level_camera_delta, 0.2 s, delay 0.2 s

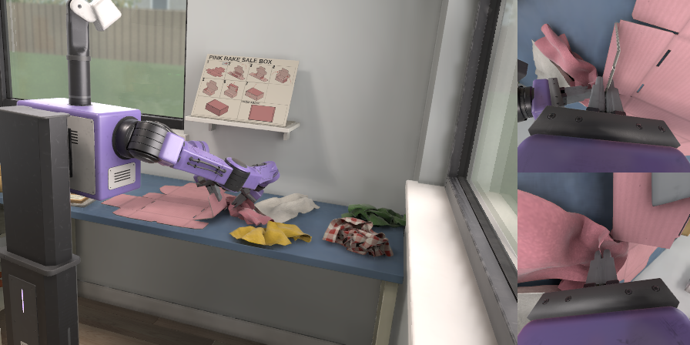R -51 593 1748, -57 75 33, -77 -63 9, 3. L -123 550 1672, 39 90 18, -90 34 26, 6. Base. Camera 629, 2 25 97, 100 -7 0

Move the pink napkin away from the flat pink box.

R500500501500500500498 L505498498503501509496 B500500500
